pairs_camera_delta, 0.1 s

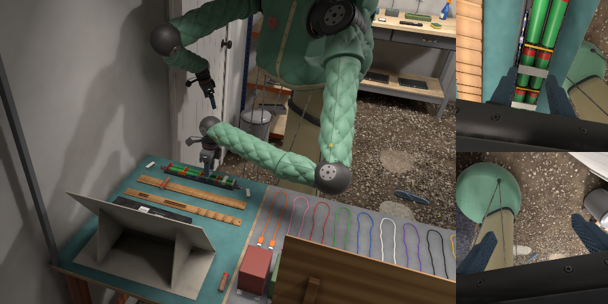R -94 -270 2002, 19 71 68, -36 -59 72, 110. L -78 77 1569, -6 82 57, 31 -53 79, 43. Base. Camera 1004, 6 -82 -57

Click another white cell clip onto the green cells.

R: position x=+0 y=+0 z=+0 | L: position x=+36 y=+4 z=-20 rotation rx=+0.3 ry=-3.6 rz=-2.6 grip=+17 | base forward=+0 left=+0 turn_left=+0.0
